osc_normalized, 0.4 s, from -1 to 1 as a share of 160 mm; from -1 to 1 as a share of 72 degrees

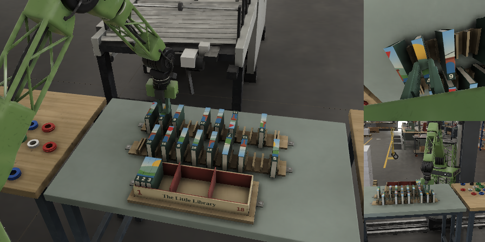R 853 223 78, 0 0 -100, 58 -81 0, 18. Base. Camera 199 -758 933, 48 64 -61, 77 -63 -6

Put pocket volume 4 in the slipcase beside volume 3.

[0.000, 0.000, 0.259, 0.000, 0.000, 0.000, 0.82, 0.000, 0.000, 0.000]
